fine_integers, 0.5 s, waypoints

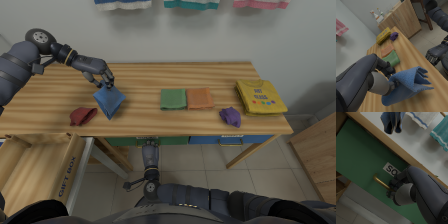R 391 106 670, 66 10 -75, 74 12 67, 0, tips 16 41 123, 22 56 125, 4 53 125, -13 53 122, -28 53 110. L 527 248 962, 0 -17 -98, -1 98 -17, 6, tips 17 -34 124, 23 -56 125, 5 -55 126, -13 -49 122, -28 -50 109. Base. Head 0 54. Camera 124 1 1354, 58 0 -81, 0 -100 0
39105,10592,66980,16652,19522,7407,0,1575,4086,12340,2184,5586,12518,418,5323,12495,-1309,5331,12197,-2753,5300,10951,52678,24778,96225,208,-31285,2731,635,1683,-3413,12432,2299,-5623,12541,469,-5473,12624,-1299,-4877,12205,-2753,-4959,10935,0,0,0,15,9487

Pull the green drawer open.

37595,10715,67436,16702,19511,7493,0,1777,6598,11135,2022,4137,11928,434,4781,12192,-1209,4728,11897,-2686,5142,10907,52598,24735,96293,203,-31293,2714,26,1860,-6468,11102,2029,-4138,11879,498,-4380,12117,-1250,-4888,12183,-2746,-4955,10936,1,0,-1,19,9484
